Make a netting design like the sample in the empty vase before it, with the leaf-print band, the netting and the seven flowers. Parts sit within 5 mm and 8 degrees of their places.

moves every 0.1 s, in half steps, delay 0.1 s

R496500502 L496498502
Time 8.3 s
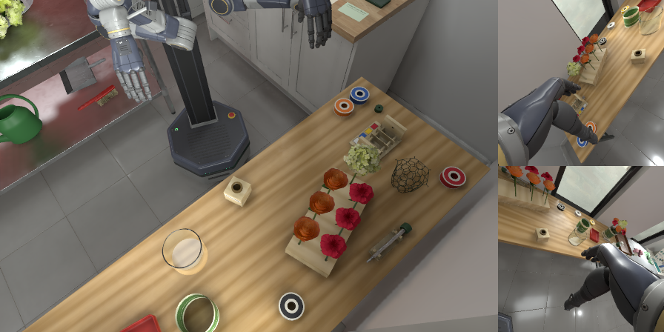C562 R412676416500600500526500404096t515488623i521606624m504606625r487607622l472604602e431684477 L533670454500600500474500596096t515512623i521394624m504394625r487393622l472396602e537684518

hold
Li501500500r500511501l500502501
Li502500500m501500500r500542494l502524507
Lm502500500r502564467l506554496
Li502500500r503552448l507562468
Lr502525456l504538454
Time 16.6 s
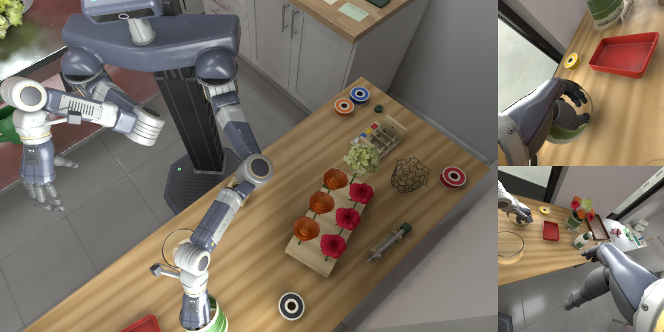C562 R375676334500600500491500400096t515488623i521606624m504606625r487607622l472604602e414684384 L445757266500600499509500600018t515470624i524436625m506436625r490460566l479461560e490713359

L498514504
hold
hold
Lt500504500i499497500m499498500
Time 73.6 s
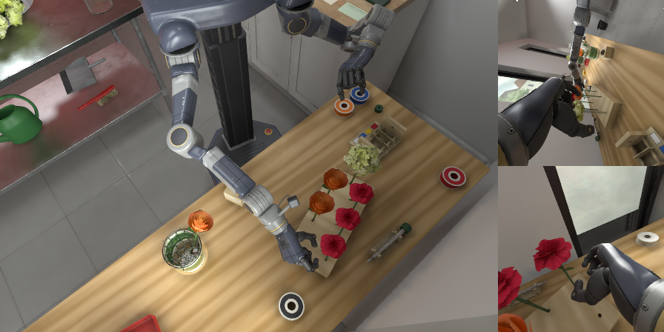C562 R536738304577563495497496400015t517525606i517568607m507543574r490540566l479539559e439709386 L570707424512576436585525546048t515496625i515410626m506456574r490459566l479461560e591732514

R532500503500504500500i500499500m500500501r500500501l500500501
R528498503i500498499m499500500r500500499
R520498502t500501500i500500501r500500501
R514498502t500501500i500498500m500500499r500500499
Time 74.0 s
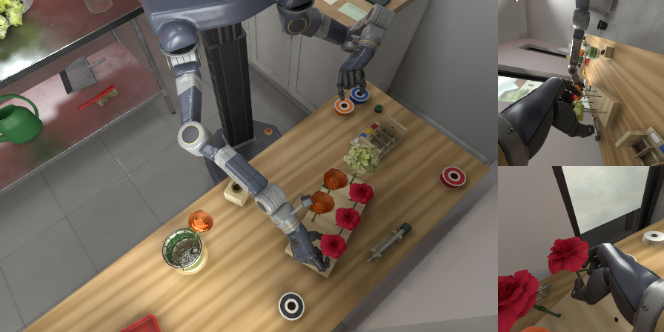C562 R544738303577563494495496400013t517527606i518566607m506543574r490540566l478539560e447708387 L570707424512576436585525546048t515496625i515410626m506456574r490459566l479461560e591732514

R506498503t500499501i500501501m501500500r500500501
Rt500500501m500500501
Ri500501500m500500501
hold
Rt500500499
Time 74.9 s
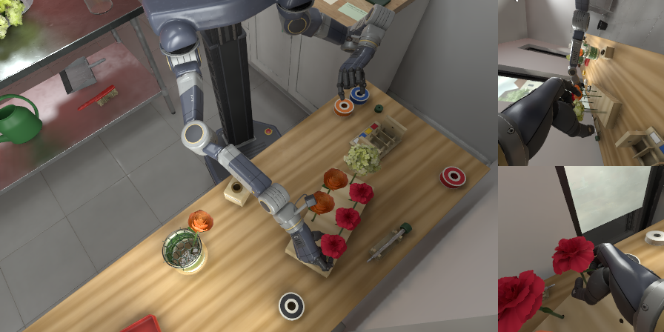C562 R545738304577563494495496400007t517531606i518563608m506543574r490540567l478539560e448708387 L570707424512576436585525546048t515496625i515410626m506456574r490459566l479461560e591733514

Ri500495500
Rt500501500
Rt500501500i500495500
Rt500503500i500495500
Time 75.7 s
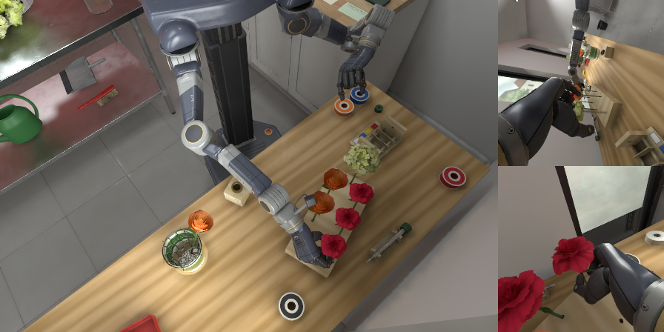C562 R545738304577563494495496400000t517536607i519554609m506543574r490540567l478539560e448708387 L570707424512576436585525546048t515496625i515410626m506456574r490459566l479461560e591733514

Rt500501498i500498498m500500499r500500499l501500499
Rt501503497i501497497m500500497r500500497l501500497
Ri501497498
Rt501504499i501496499m500500497r500500497
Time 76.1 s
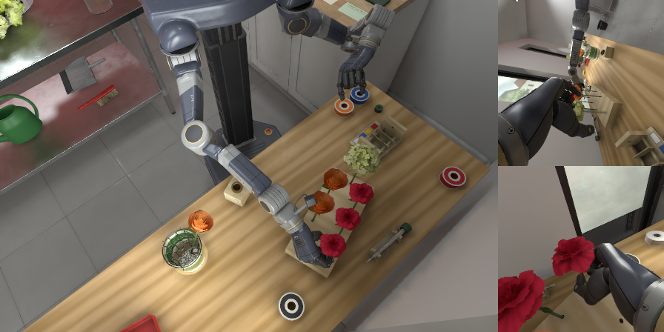C562 R545738304577563494495496400000t518536605i520553607m506543572r490540564l479539557e448708387 L570707424512576436585525546048t515496625i515410626m506456574r490459566l479461560e591733514

Rm500500497r500500497l500500498
Rm500500497r500500497l500500498
Rm500500497r500500497l500500498
Ri500496498m500500497r500500497l500501498
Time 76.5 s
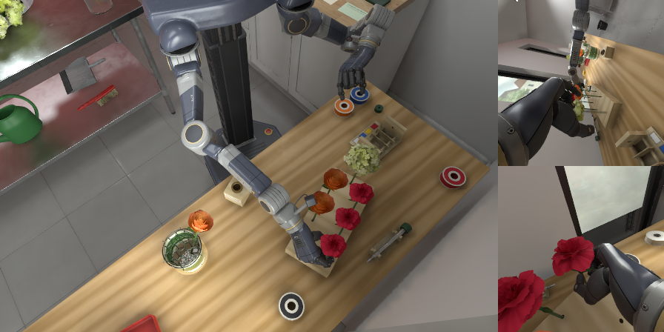C562 R545738304577563494495496400000t518536606i520553608m506543568r490540560l479540555e448708387 L570707424512576436585525546048t515496625i515410626m506456574r490459566l479461560e591733514

Rl501499499
hold
Rl501499500
hold
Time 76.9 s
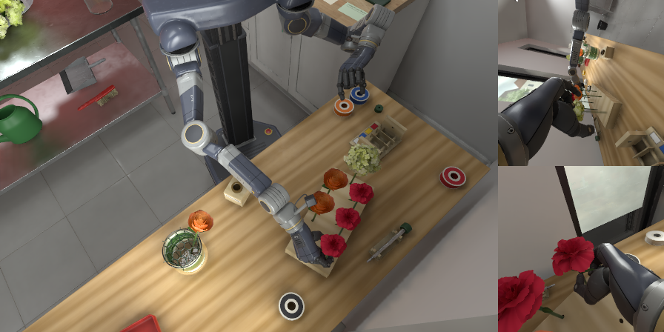C562 R545738304577563494495496400000t518536606i519552608m506543566r491540559l480539555e448708387 L570707424512576436585525546048t515496625i515410626m506456574r490459566l479461560e591733514

Rl501500501
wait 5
R496472502
R496444504
R497430506e495462492
R495436507
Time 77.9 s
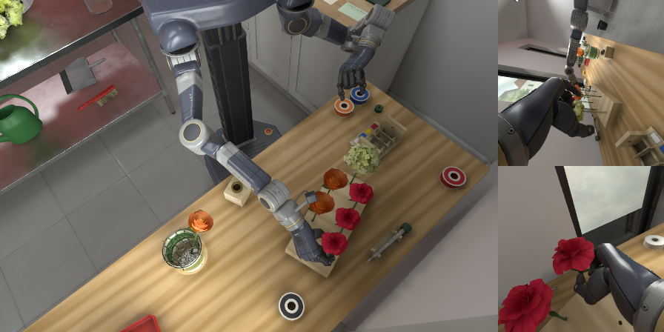C562 R544727304577563494495496400000t518536606i519552608m506543566r491540559l480539555e447703386 L570707424512576436585525546048t515496625i515410626m506456574r490459566l479461560e591733514

R480452502
R460470500
R431474497500498500500
R405472496
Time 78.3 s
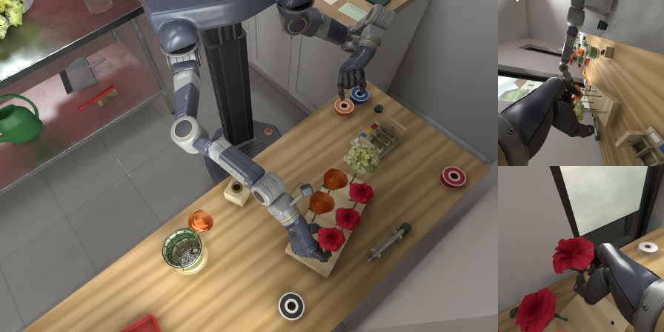C562 R536720303577564494495496400000t518536606i519552608m506543566r491540559l480539555e438700384 L571708424512576436585525546048t515496625i515410626m506456574r490459566l479461560e591733514

R391470498502498500500e415498497
R391470500502498502500e420494503
R393466499502496504500e428494508
R396464501502494504500e435494511
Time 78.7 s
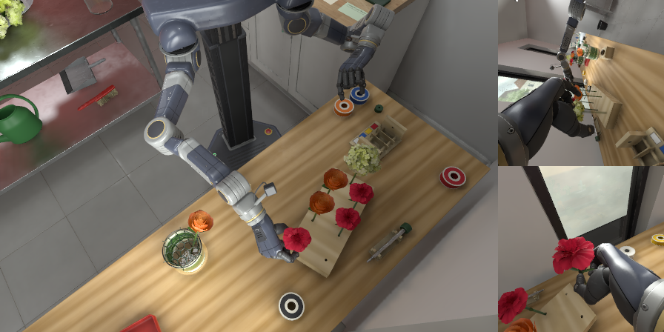C562 R513714302576565496497497400000t518536606i519552608m506543566r491540559l480539555e419699385 L570707424512576436585525546048t515496625i515410626m506456574r490459566l479461560e591733514

R396462505505494506500e439492515
R396460509505492508500e447486514
R398460509507490511500e459478512
R398464509509488513500e469470509
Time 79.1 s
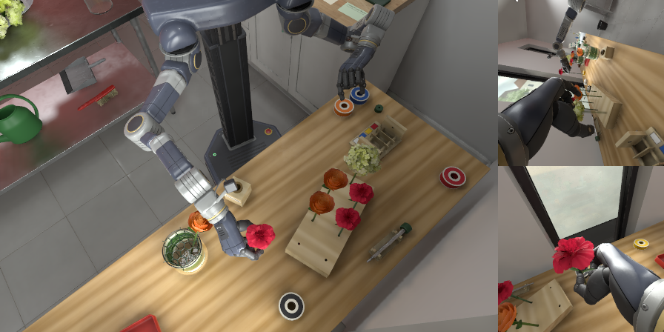C562 R490705304572569502502501400000t518536606i519552608m506543566r491540559l480539555e407696389 L570707424512576436585525546048t515496625i515410626m506456574r490459566l479461560e591733514

R396476507510486515500
R394486503510486515500
R395498499509486513500
R403504494507488511500
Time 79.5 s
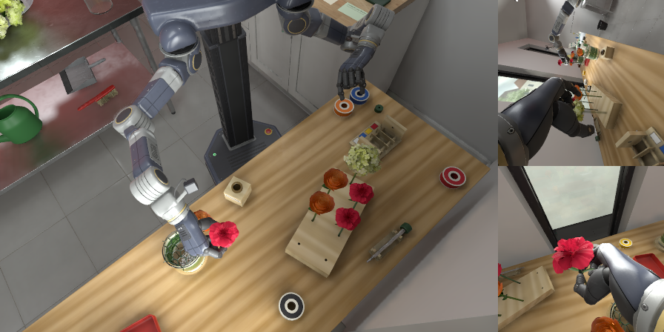C562 R466703304563576515512509401000t518536606i519552608m506543566r491540559l480539555e402691390 L570707424512576436585525546048t515496625i515410626m506456574r490459566l479461560e591733514

R425508496505492510500
R451510497505494508500
R476506499
R494500503500498502500
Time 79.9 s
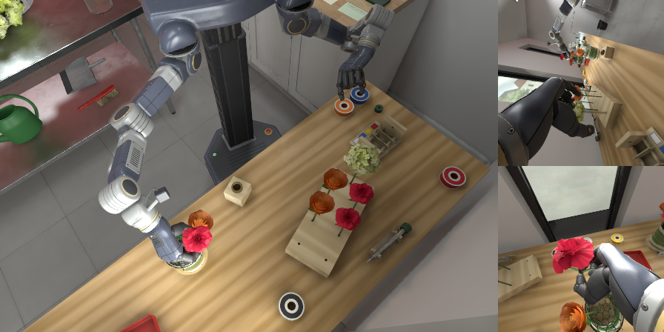C562 R454705303559578520516513402000t518536606i519552608m506543566r491540559l480539555e403689390 L570707424512576436585525546048t515496625i515410626m506456574r490459566l479461560e591733514

hold
hold
hold
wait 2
R496510502498498498500
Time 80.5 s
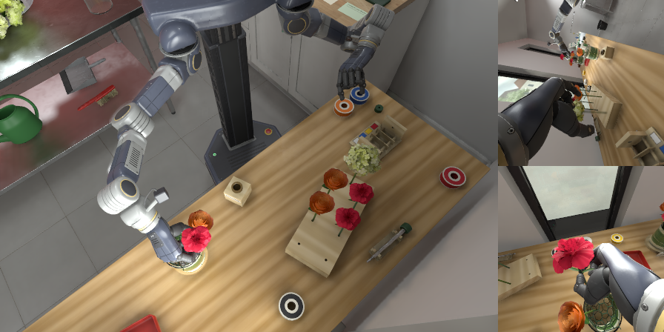C562 R454705303558579520517513402000t518536606i519552608m506543566r491540559l480539555e403689390 L570707424512576436585525546048t515496625i515410626m506456574r490459566l479461560e591733514

R492522505495494494500e487518507
R490536505
R488548505
R487556507
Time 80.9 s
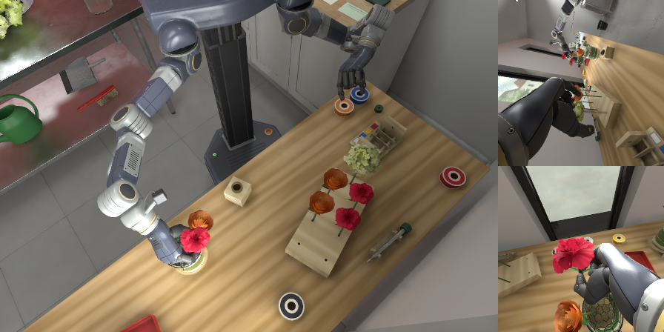C562 R452713304560578521519511403000t518536606i519552608m506543566r491540559l480539555e400695392 L570707424512576436585525546048t515496625i515410626m506456574r490459566l479461560e591733514

R487560507
R487560507
R487558507
R489554507500500502500
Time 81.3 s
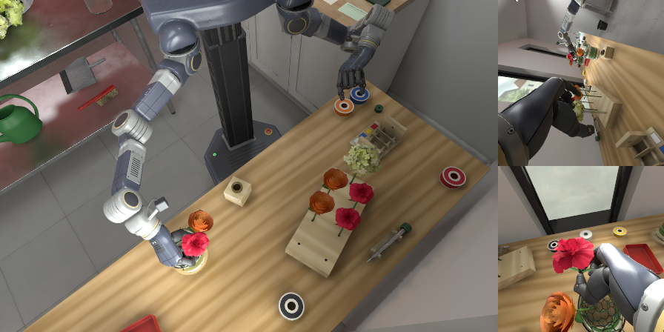C562 R450724305560578521519511403000t518536606i519552608m506543566r491540559l480539555e397704394 L570707424512576436585525546048t515496625i515410626m506456574r490459566l479461560e591732514

R493546507501500506500e496516504
R496536504503498508500e504500498
R498526502505498508500
R500520502505498508500
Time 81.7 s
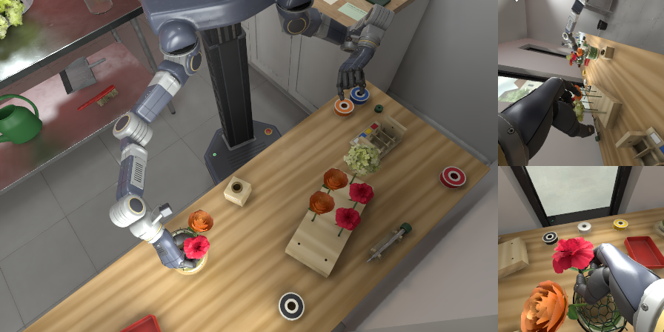C562 R448735305556580523520514403000t518536606i519552608m506543566r491540559l480539555e397705394 L570707424512576436585525546048t515496625i515410626m506456574r490459566l479461560e591732514

R502518502503500508500
R502512502503500508500
R502508502503498506500
R500504502
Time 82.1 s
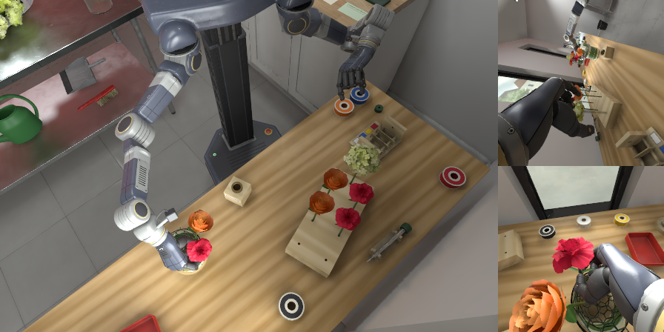C562 R448738305552582525520517403000t518536606i519552608m506543566r491540559l480539555e399705393 L570707424512576436585525546048t515496625i515410626m506456574r490459566l479461560e591732514

R500502504500500502500
hold
R498498502
hold
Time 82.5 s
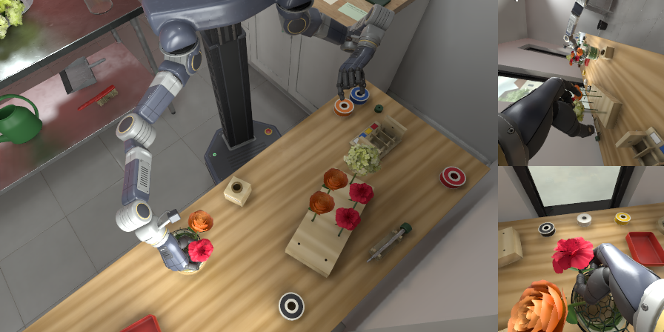C562 R449739305551582525520518404000t518536606i519552608m506543566r491540559l480539555e399705393 L570707424512576436585525546048t515496625i515410626m506456574r490459566l479461560e591733514

Rt500503499i500497499l500499500
Rt500501500i500499500l500499500
Rt500499500i500501500l500501500
Rt500498500i500502500l500501500
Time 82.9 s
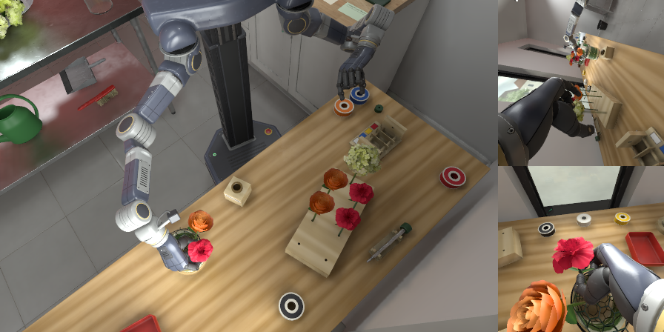C562 R449739305551582525520518404000t518536606i519553609m506543566r491540559l479538554e399705393 L570707424512576436585525546048t515496625i515410626m506456574r490459566l479461560e591733514

Rt500496501i500503499
Rt500495501i499504499
Rt499489500i498514499m500500502r500500503l500500502
Rt499492500i498514500m500498504r500500504l500500503
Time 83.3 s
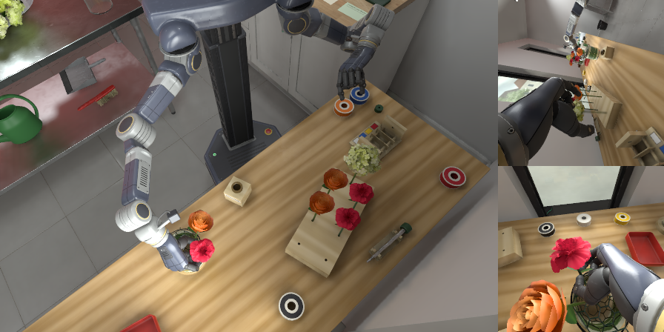C562 R448739305551582525520518404004t518531607i519557608m506543566r491540559l479539554e399705393 L570707424512576436585525546048t515496625i515410626m506456574r490459566l479461560e591733514

Rr500499503l500500503
Rt500499500m500501505r500500502l500500503
Rm500502504r500500502
hold
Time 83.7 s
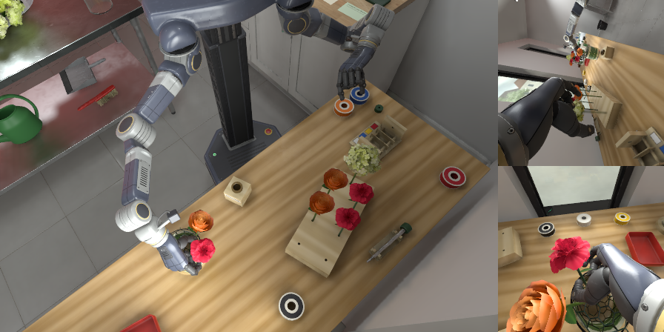C562 R448739305551582525520518404017t517524607i517569608m506543572r491539563l478539558e399705393 L570707424512576436585525546048t515496625i515410626m506456574r490459566l479461560e591732514

Rr500500502
Rm500500501
R496496502l500500501
R484492498r499501501
R467484493
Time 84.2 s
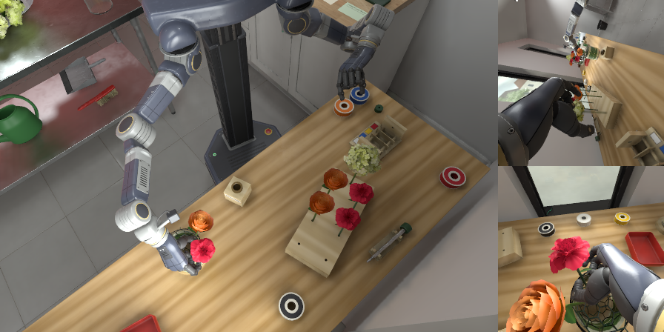C562 R447738305551582525520518404017t517524607i517570608m506544574r490540565l478539560e399704393 L570707424512576436585525546048t515496625i515410626m506456574r490459566l479461560e591733514

R455476491498502498500
R449466491498506498500
R457448497496512496500
R477428507493518495500
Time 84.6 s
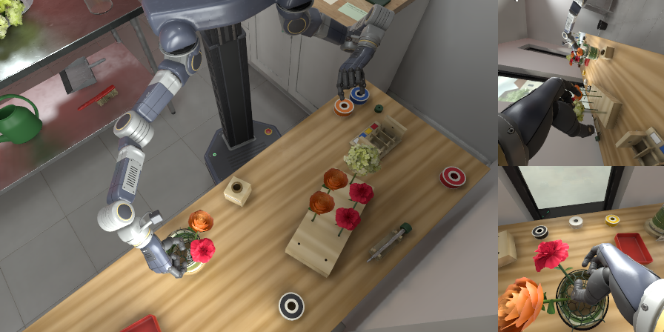C562 R437729303554582520513515402017t517524607i517570608m506544574r490540566l478539560e397701393 L570707424512576436585525546048t515496625i515410626m506456574r490459566l479461560e591733514

R502414518493524493500e451482529
R525410527491526491500e451480529
R548420537491526491500e459486529
R567434543493524493500e472486521
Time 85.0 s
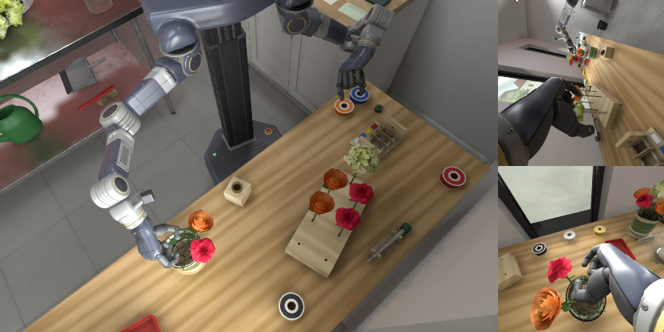C562 R442712307560580505497509400017t517524607i517570608m506544574r490540566l478539560e386697400 L570707424512576436585525546048t515496625i515410626m506456574r490459566l479461560e590732514

R581456544493522493500e481484514
R589476545493522491500
R593496546493522491500
R595510544493520493500
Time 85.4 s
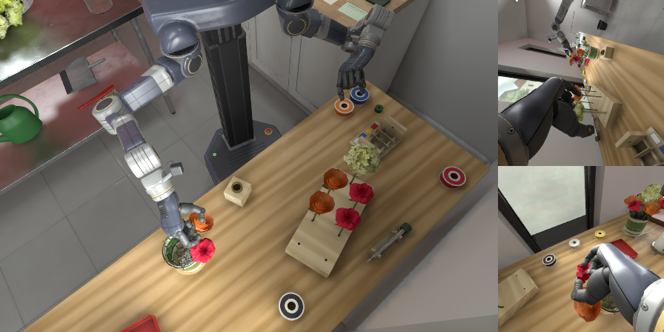C562 R464707317564576488479503402017t517524607i517570608m506544574r490540566l478539560e383695402 L570707424512576436585525546048t515496625i515410626m506456574r490459566l479461560e591733514

R593524542495518494500e520498482 Le498500500
R591534541495516494500e530502477 Le496500500
R588542537495516494500e539510472
R586546535495514494500e545520469
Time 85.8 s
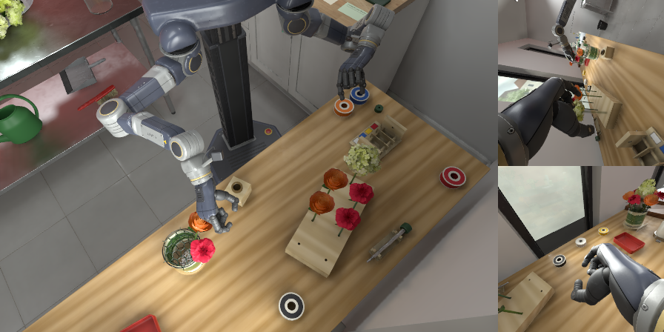C562 R481714324565573479468501405017t517524607i517570608m506544574r490540566l478539560e389695398 L570707424512576436585525546048t515496625i515410626m506456574r490459566l479461560e591733514

R582550535495514494500e553528468
R582550535497514494500e561530467
R582552533497512494500e569530468
R582552533496512496500e575534472
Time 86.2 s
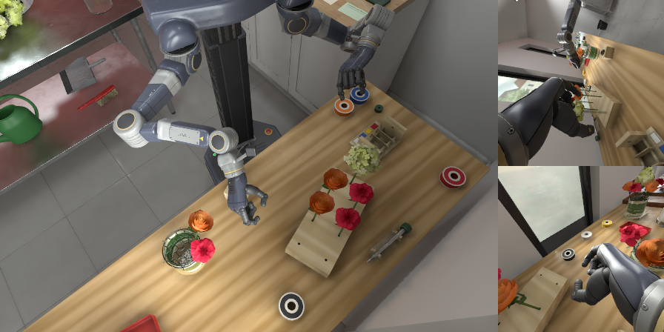C562 R500725331565570470459500409017t517524607i517570608m506544574r490540566l478539560e402701391 L570708424512576436585525546048t515496625i515410626m506456574r490459566l479461560e591733514

R584548535496512496500e586534475
R582544535496512496500e590526478
R574534532498510496500e583520485
R563522529498508498500e576516492
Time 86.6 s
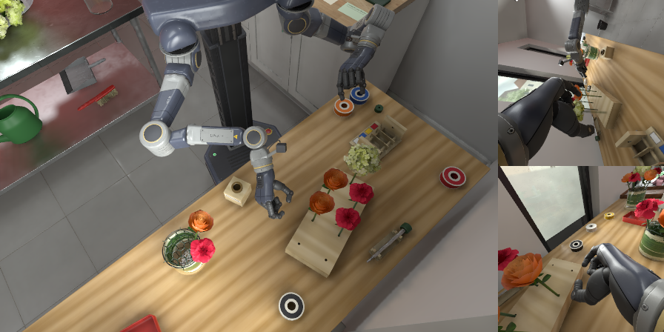C562 R518735338564567463452498413018t517524607i517570608m506544574r490540566l478539560e421707386 L570708424512576436585525546048t515496625i515410626m506456574r490459566l479461560e591733514

R545514521e556510496
R526508513500502498500e532506499
R509502505e512500499
R498500502500500500500
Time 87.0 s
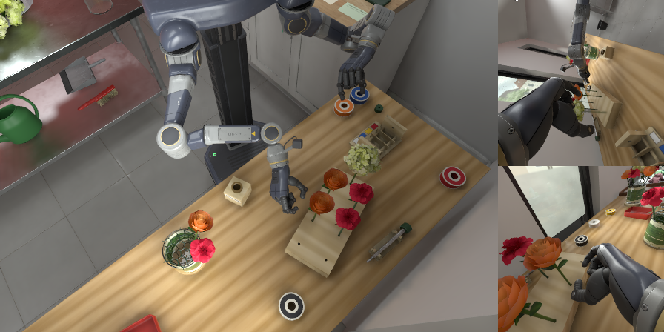C562 R525737341564566461449498414018t517524607i517570608m506544574r490540566l478539560e429709386 L570708424512576436585525546048t515496625i515410626m506456574r490459566l479461560e591733514

hold
hold
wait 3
R515500490t500502499i500499499
R530500481t500504499i500496499m500500498r500500499l501500499
